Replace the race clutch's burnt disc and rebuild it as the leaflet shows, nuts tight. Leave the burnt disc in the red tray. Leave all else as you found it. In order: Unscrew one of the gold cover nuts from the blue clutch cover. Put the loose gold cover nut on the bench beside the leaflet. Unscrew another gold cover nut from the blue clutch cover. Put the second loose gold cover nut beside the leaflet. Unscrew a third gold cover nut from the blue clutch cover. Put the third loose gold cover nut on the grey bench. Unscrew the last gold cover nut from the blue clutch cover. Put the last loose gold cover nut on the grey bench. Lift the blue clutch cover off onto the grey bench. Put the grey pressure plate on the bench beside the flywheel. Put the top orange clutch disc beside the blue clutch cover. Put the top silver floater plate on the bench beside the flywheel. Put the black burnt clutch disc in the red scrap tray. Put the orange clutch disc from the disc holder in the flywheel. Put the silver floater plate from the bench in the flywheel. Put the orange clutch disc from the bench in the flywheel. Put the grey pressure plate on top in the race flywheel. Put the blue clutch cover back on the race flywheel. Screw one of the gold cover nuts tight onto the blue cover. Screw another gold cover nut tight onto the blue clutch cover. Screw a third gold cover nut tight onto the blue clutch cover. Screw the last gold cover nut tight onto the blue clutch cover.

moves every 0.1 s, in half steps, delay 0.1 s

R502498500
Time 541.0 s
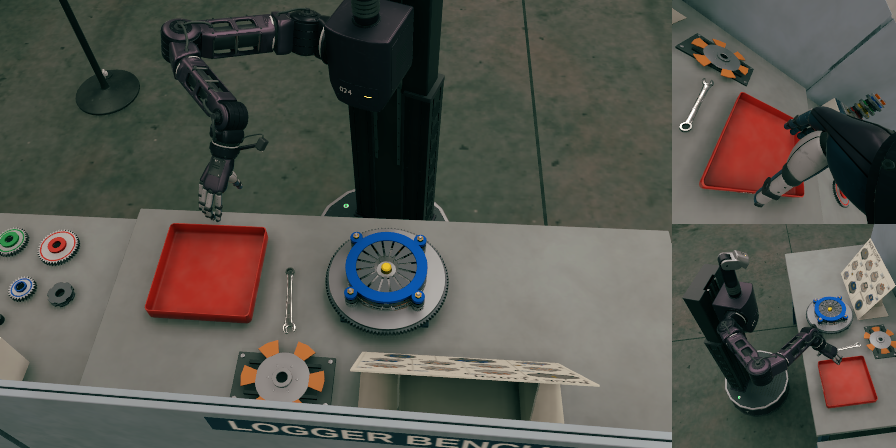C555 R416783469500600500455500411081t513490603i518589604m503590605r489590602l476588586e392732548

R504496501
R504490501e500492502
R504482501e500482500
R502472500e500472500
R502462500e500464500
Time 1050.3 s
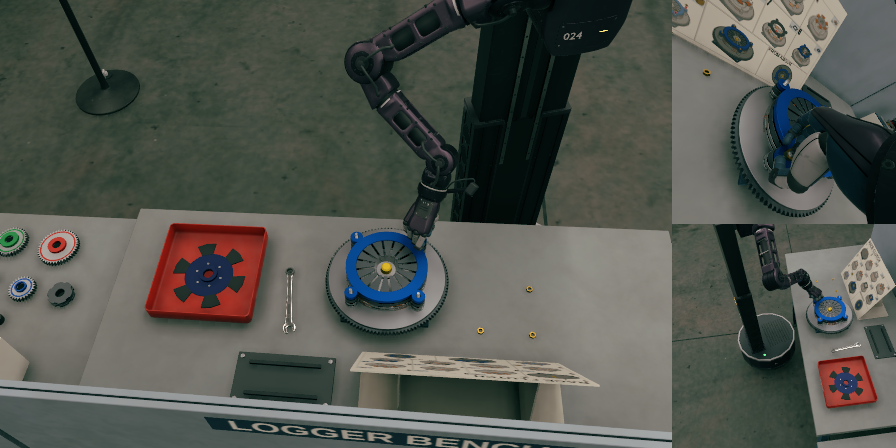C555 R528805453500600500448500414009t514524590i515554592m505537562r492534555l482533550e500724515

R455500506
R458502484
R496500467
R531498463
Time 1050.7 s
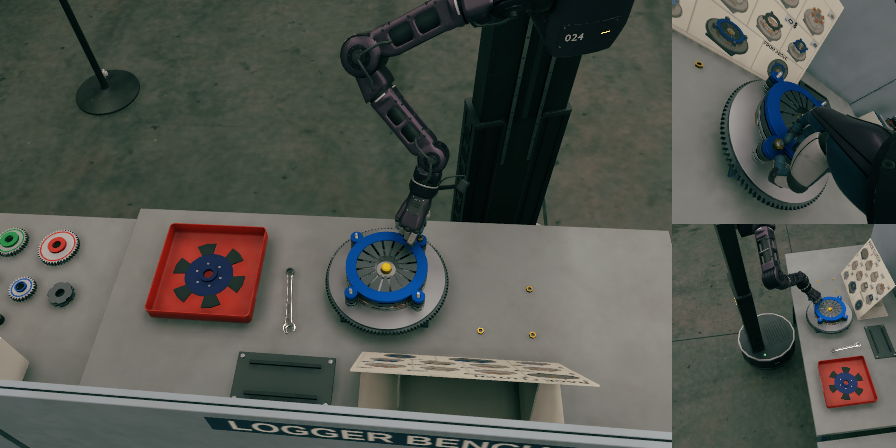C555 R521806452500600500449500414009t514524590i515554591m505537562r492534555l482533550e499722514

R539498473
hold
Rt503502499
Rt501501500
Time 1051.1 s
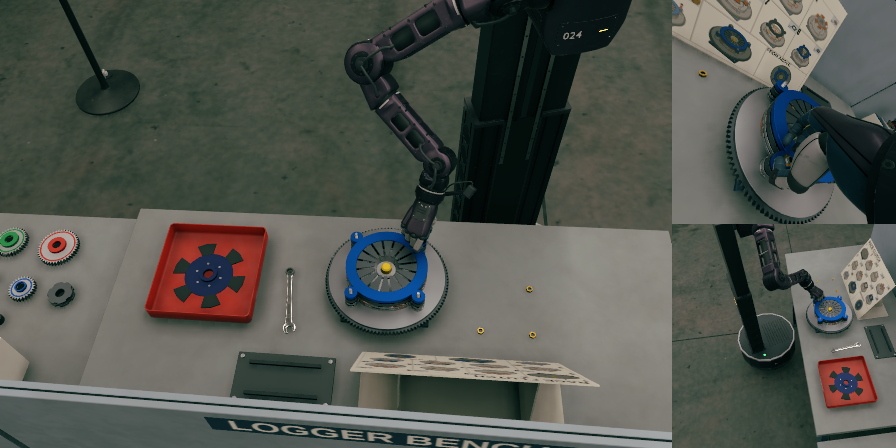C555 R526805448500600500448500414009t514524590i515554592m505537562r492534555l482533550e501726512

hold
hold
hold
R503500501
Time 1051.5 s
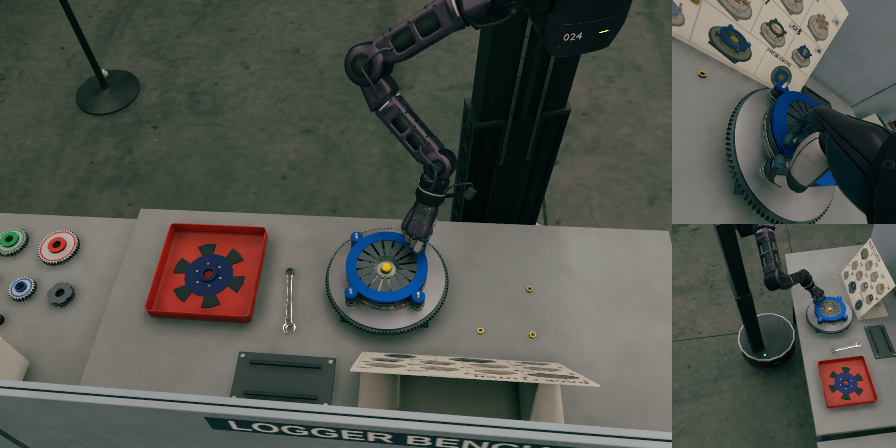C555 R526805448500600500448500414009t515524591i515554592m505537562r492534555l482533550e501725512

R503500501
hold
hold
R514500520
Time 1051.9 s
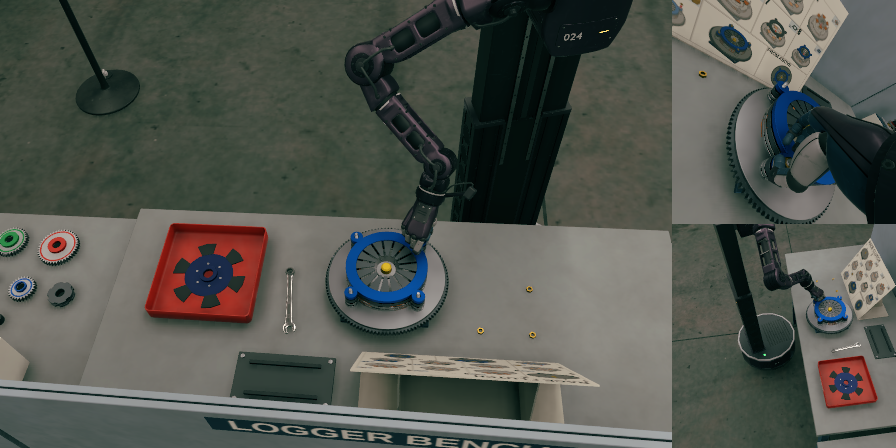C555 R526805448500600500448500414009t515524591i515554592m505537562r492534555l482533550e501725513

R520500537
R501500547e488480519
R470498535e479464508
R453500507
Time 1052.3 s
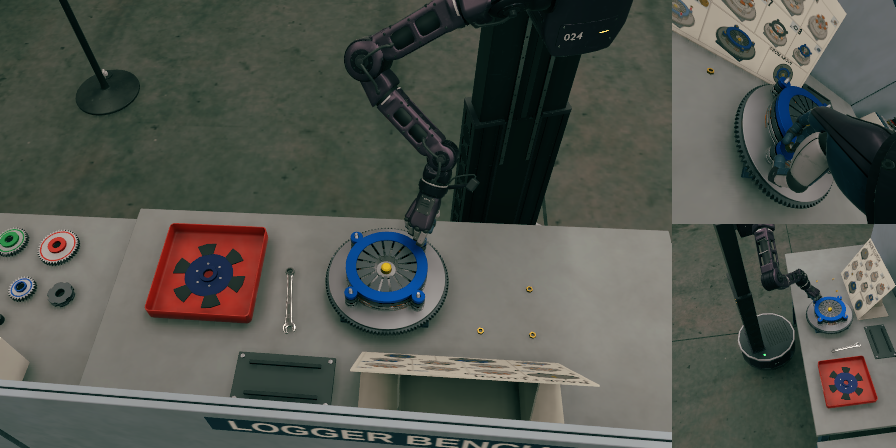C555 R528805454501600499450500414009t515524591i516556593m505537562r492534555l482533550e499723515

R451502482
R471502473i497501499
R514500475
R541500495
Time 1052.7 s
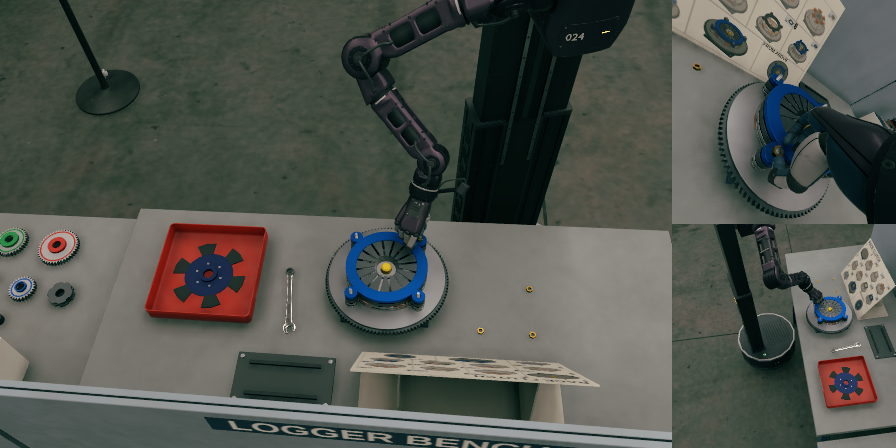C555 R523806451500600500449500414010t513523591i515554591m505537562r492534555l482533550e499723513

R545498517
R513500534
R473500531
R452502508i500499500
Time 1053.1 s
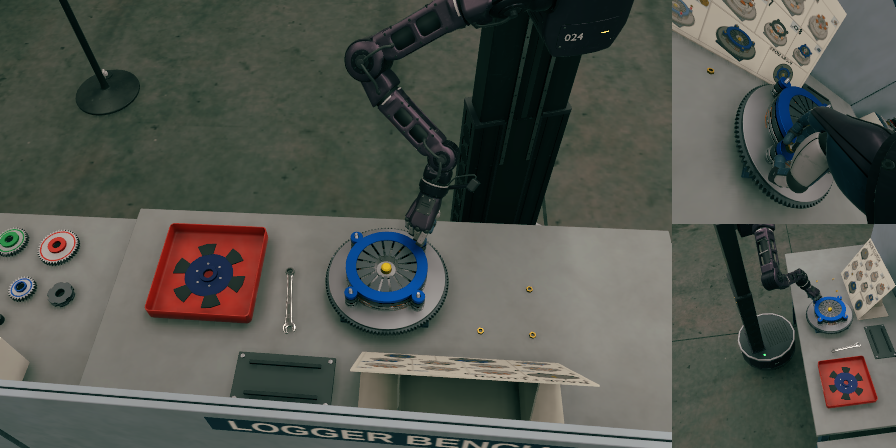C555 R528805454501600499450500414009t515524591i515556592m505537562r492534555l482533550e500723516

R448502485e488478479
R471500474
R514500474
R527500492
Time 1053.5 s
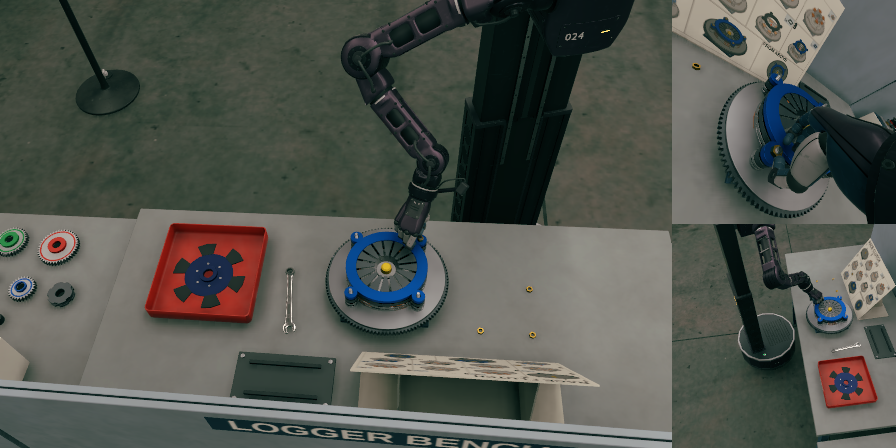C555 R522806451500600500449500414010t514523591i515554591m505537562r492534555l482533550e498721513

R519498510
R508500514
R501500508
hold
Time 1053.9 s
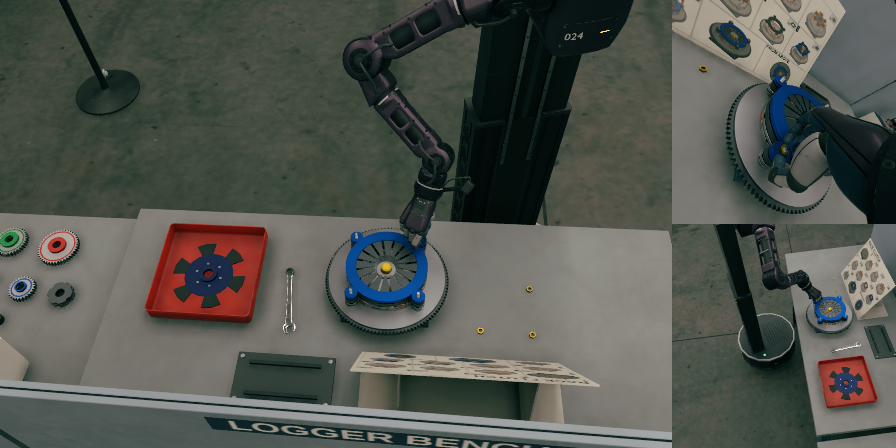C555 R525806452500600500449500414009t515524591i515554591m505537562r492534555l482533550e499723514

hold
hold
hold
hold
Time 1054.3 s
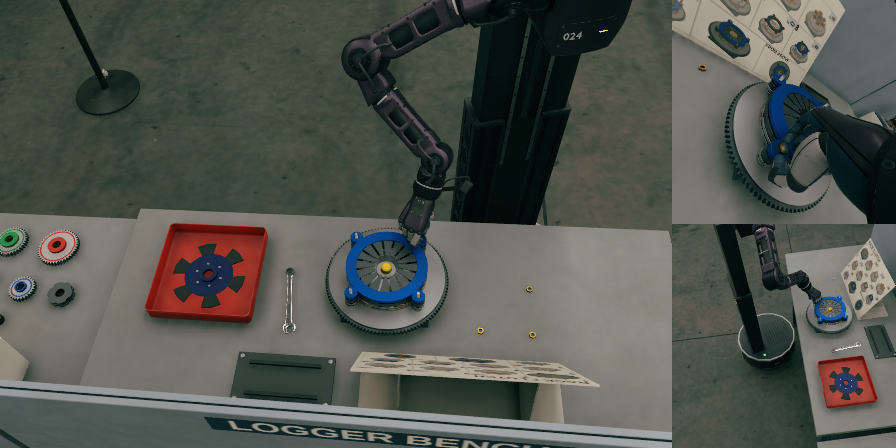C555 R525806453500600500449500414009t515524591i515555591m505537562r492534555l482533550e499723514

R503500497
hold
hold
hold
R518500504
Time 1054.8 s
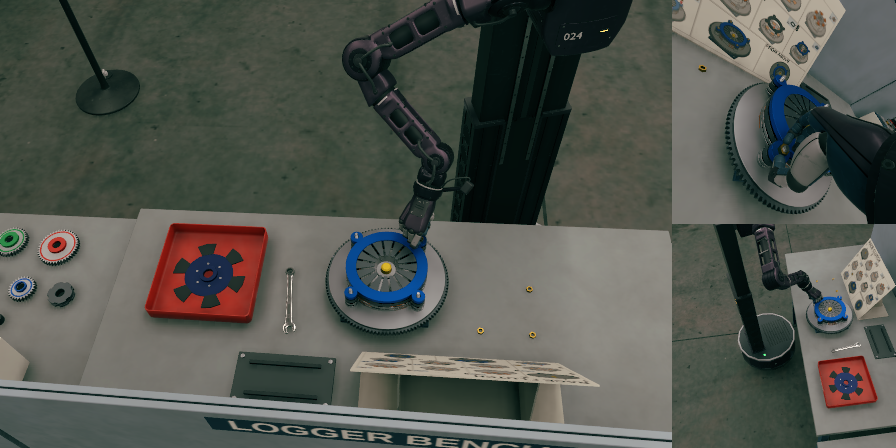C555 R525806452500600500449500414009t515524591i515554591m505537562r492534555l482533550e499723514

R529500508
R509500518
R477500524
R460502507
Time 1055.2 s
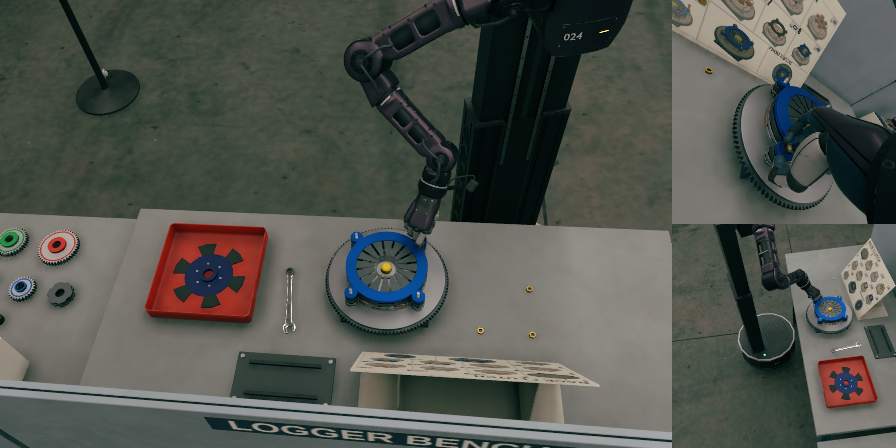C555 R527805453500600500449500414011t515524591i514559593m505537562r492534555l482533550e500724515

R465502481i501494499
R499500464
R533500464i500498500e516528479
R550500492i499500500
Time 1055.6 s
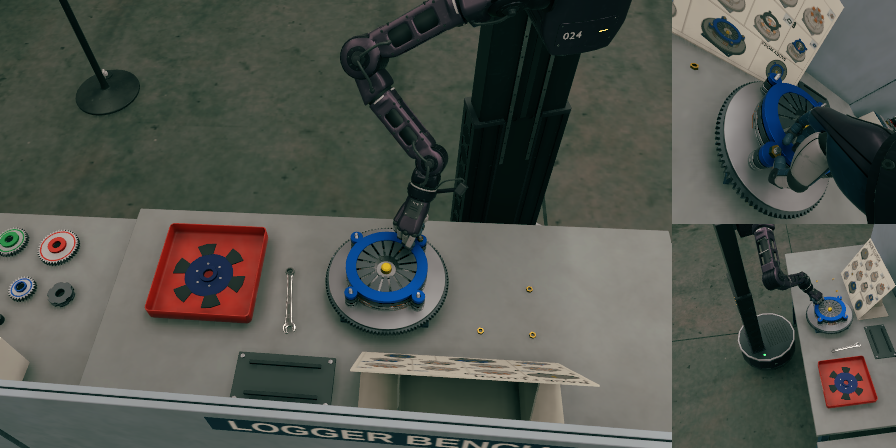C555 R523806451500600500448500414010t511522591i515553591m505537562r492534555l482533550e500723513

R541500519i499501500
R506500538
R468500535i500501500
R455500506
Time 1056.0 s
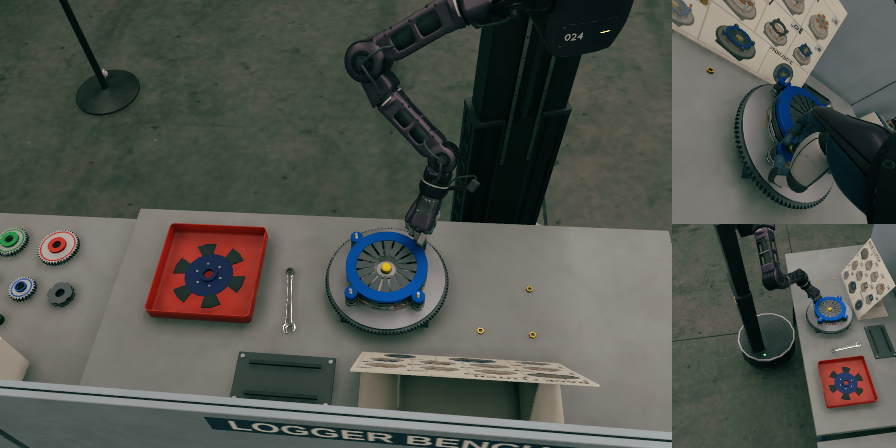C555 R528805453501600499449500414009t515524591i516556592m505537562r492534555l482533550e500723515

R453502483
R487500471
R529500470i499500500
R548500492t500501500
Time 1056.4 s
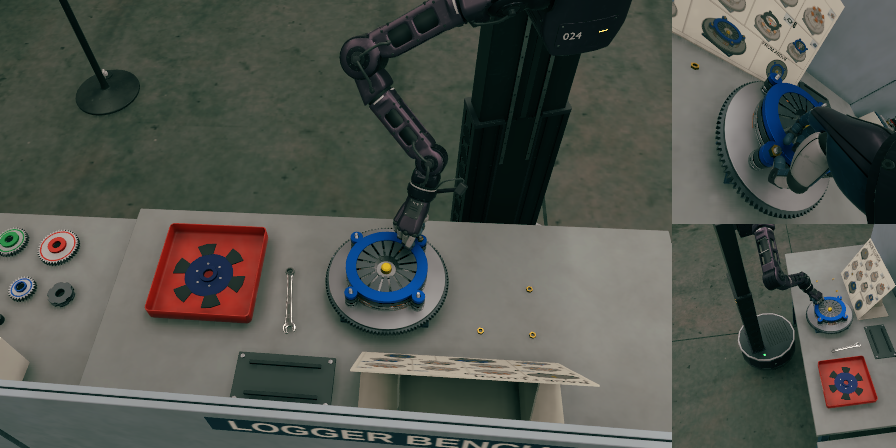C555 R522806451500600500449500414010t513523591i515554591m505537562r492534555l482533550e498721513

R544500515
R506500534e490484514
R470500535
R455500506
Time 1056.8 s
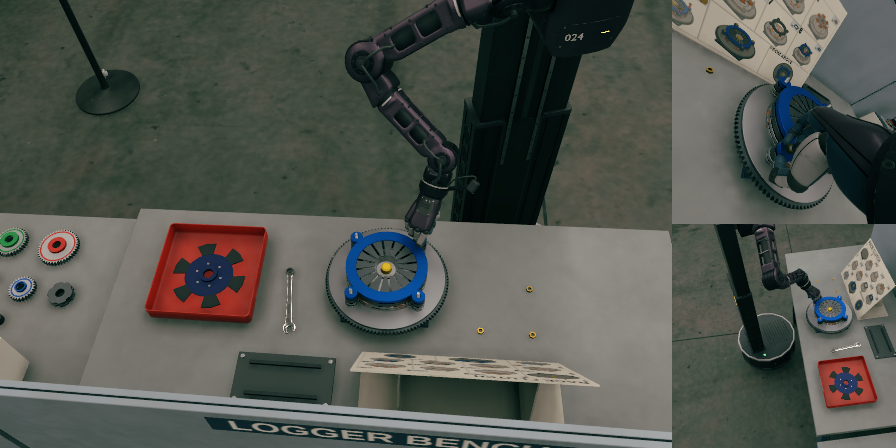C555 R528805453501600499449500414009t514524591i516555592m505537562r492534555l482533550e499723515

R451502484i499499500
R478502474
R524500472
R548500492
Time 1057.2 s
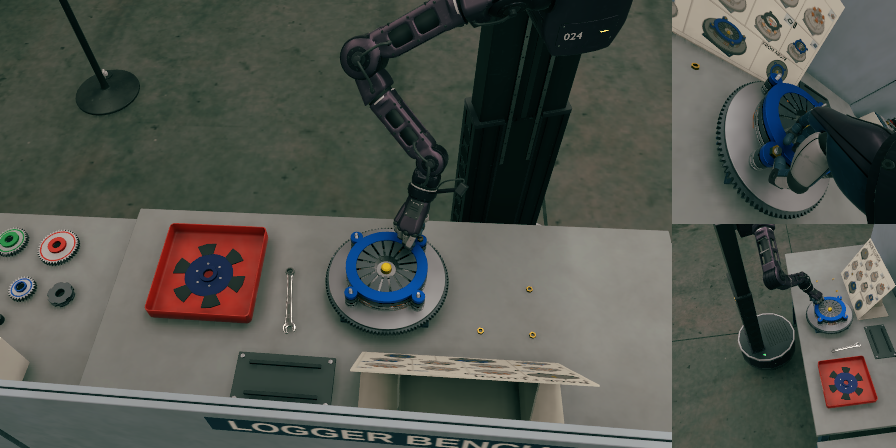C555 R522806451500600500449500414010t512523591i515554591m505537562r492534555l482533550e498721513

R547500516t504501500i499501501
R512500532t505501499i500501500
R472500534t502501500
R453502507t500501500e480466493
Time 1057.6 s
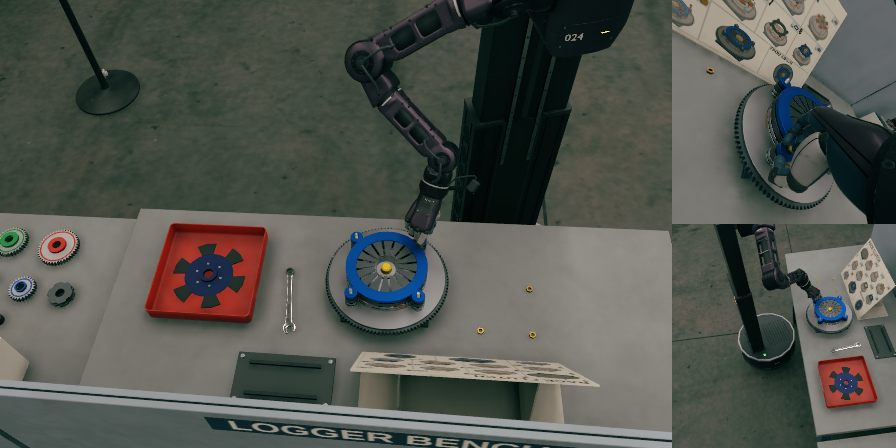C555 R528805453501600499450500414009t515524590i516556592m505537562r492534555l482533550e500723515

R451502482t499500500
R472500472i497501500
R518500474
R542500493
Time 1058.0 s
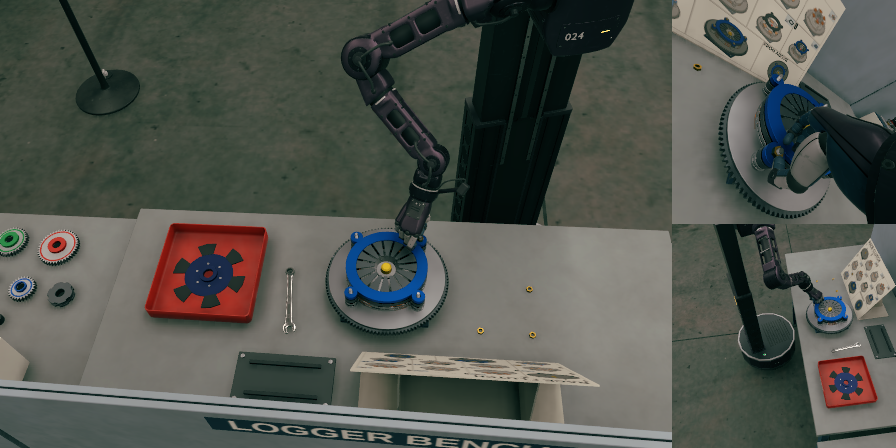C555 R523806451500600500449500414010t513523591i515555591m505537562r492534555l482533550e499723512

R542500516t502502499
R510500533
R472500534
R453500507i500499500
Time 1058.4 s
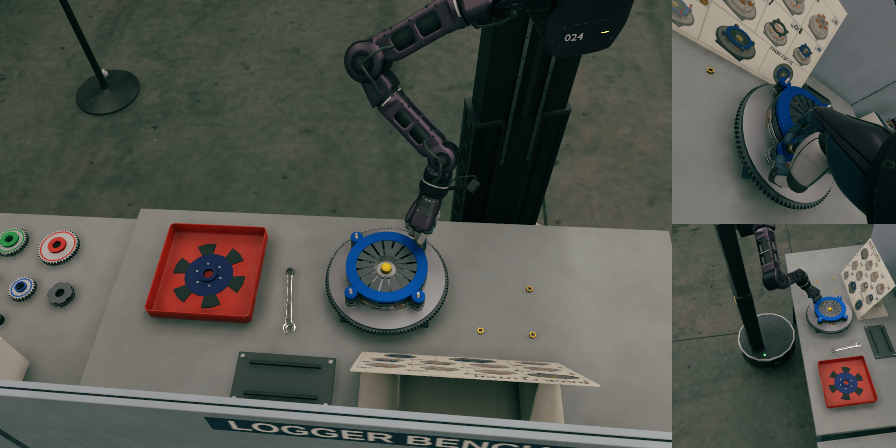C555 R528805453501600499449500414009t515525590i515556592m505537562r492534555l482533550e499723515

R451502484
R481502473
R524500467
R534498489e510518492
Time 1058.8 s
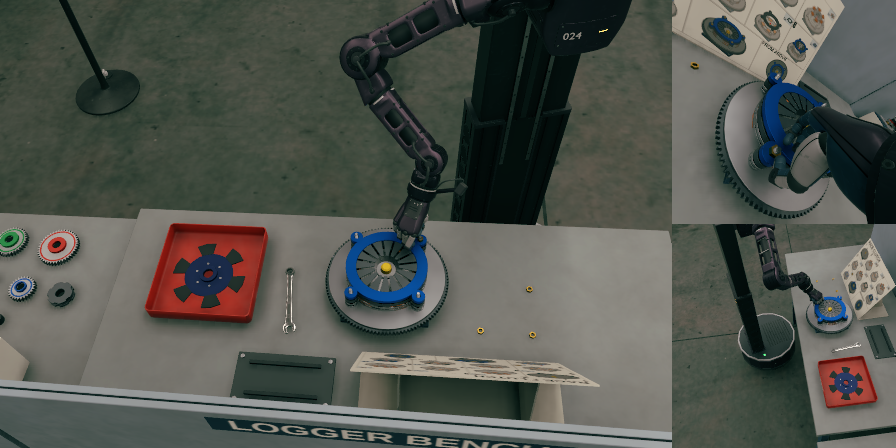C555 R522806451500600500448500414009t511524590i515554591m505537562r492534555l482533550e499723513

R523498509t504501500
R507500512t506501500
hold
Rt501500500
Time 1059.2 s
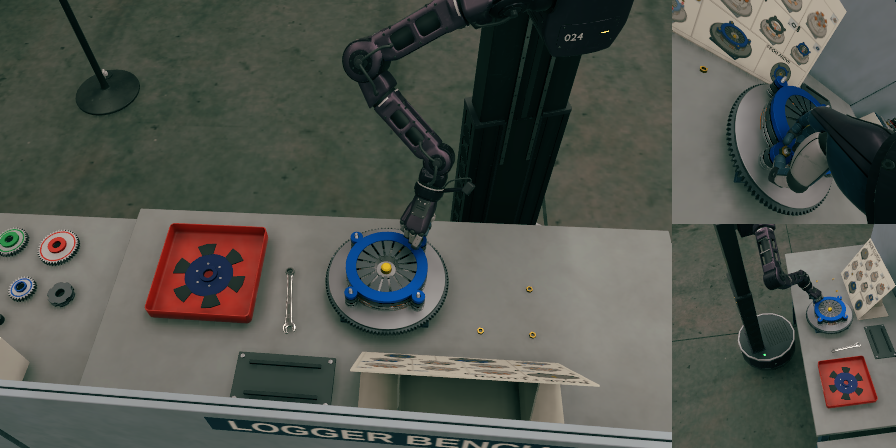C555 R525806452500600500449500414009t515524590i515554591m505537562r492534555l482533550e499723513

Rt499500500
Rt499500500
hold
hold
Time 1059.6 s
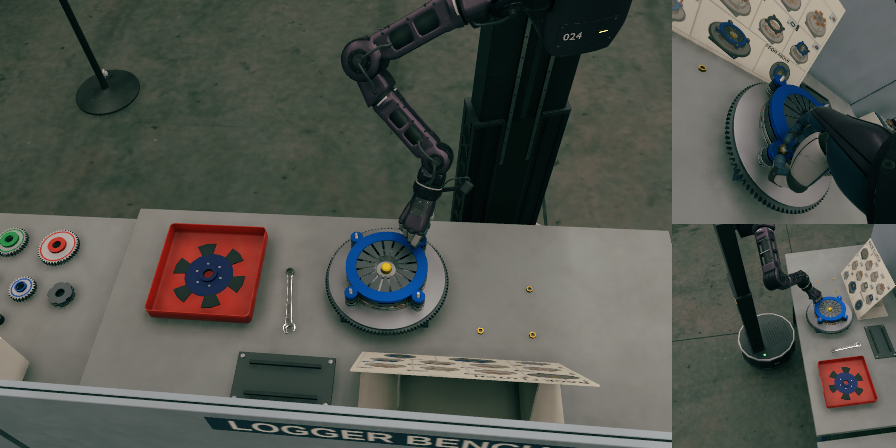C555 R525806452500600500449500414008t515524590i515554591m505537562r492534555l482533550e499723513

R502496499i500501500
R502492499
R502486499
R503482501
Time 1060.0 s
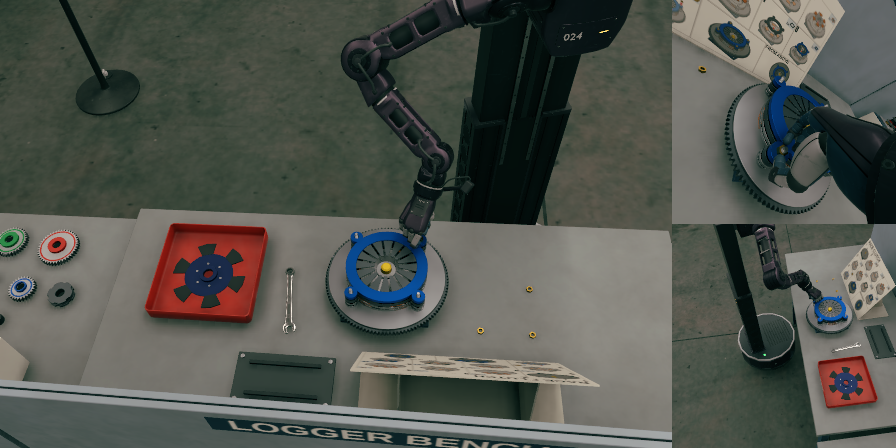C555 R525804452500600500448500414009t515524590i515555592m505537562r492534555l482533550e499722513

R503474501
R502468499
R502476499
R502490499
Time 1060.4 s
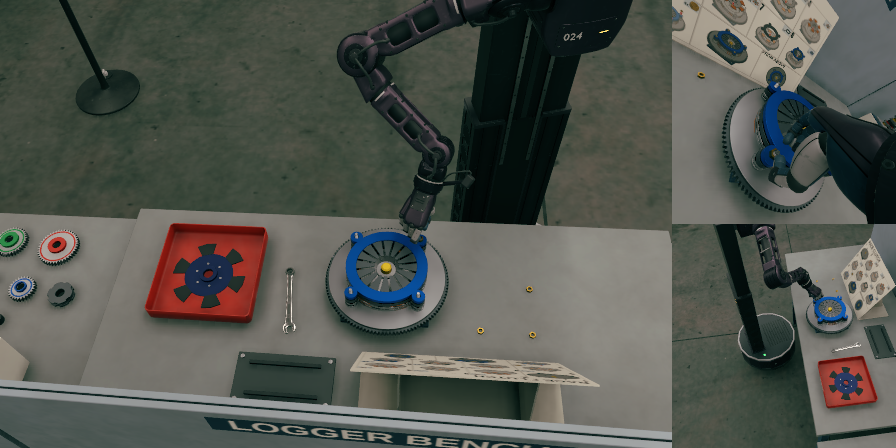C555 R525800452500600500448500414009t515524590i515555592m505537562r492534555l482533550e497719512

hold
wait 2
R502488499t499496500i499504500
R507480495
R529480474500498500500t500496500
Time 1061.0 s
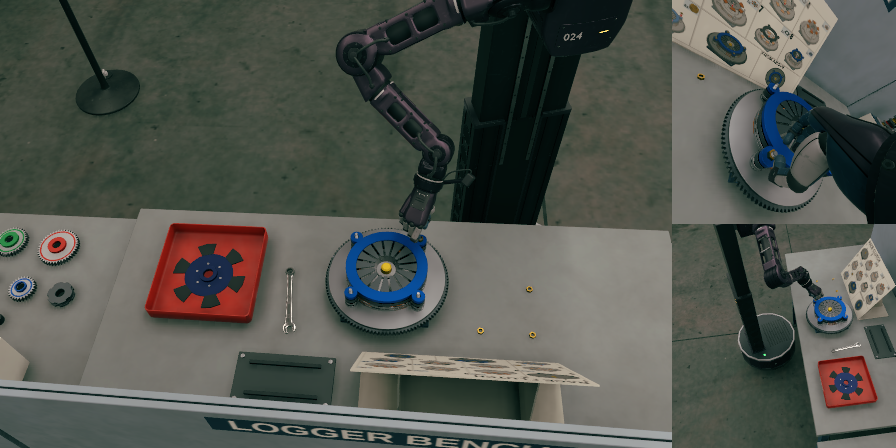C555 R525798452500600500448500414011t514523590i514557592m505537562r492534555l482533550e496716512

R554490452t500498500i500501500
R571494439500496500500
R576496435501494502500
R576500435
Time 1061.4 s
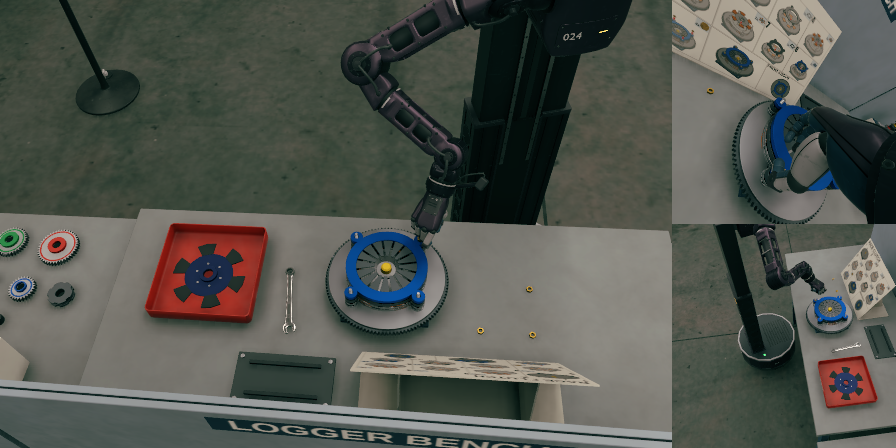C555 R533796445500600500449500414015t514520590i514559592m505537562r492534555l482533550e500724509

R576506435500496500500
R579520436499496498500e565562450
R580532434
R580544434500496500500
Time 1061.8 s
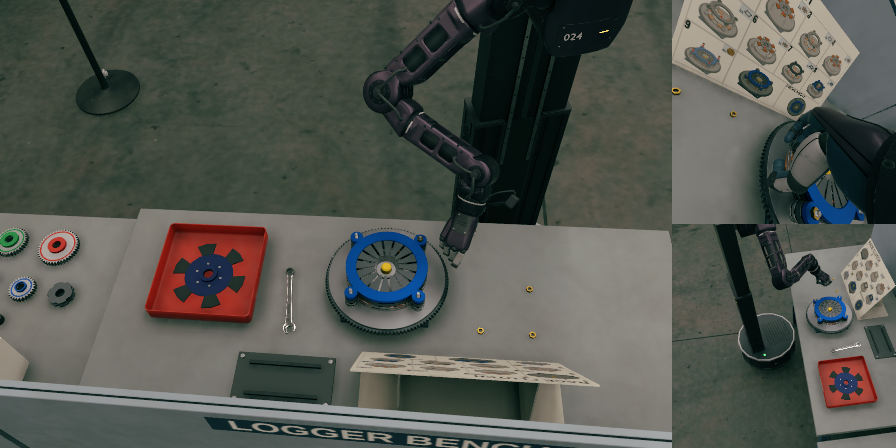C555 R549798431500600500453500412015t514520590i514559592m505537562r492534555l482533550e515741498

R582548433
R582550435
R580550436498498501500
R580552436
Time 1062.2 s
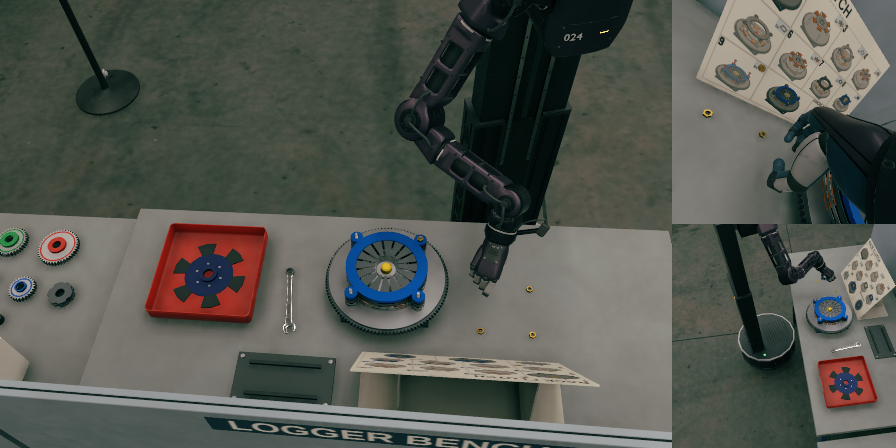C555 R564808418500600501454501411015t514520590i514559592m505537562r492534555l482533550e533750488

R580552436498496501500
R580552436
R574548440
R550530462499498498500
